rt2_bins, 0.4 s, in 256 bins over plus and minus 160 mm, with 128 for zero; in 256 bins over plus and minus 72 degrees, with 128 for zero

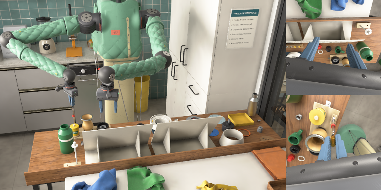R 451 -409 1033, 0 0 -100, -87 -50 0, 12. L 918 -211 1232, 0 0 -100, -27 -96 0, 64. Base. Camera 2303 -351 2081, -85 20 -48, 23 97 1

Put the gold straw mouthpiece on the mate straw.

0 128 128 117 128 128 128 238 128 128 128 128 128 128 106 128 128 128
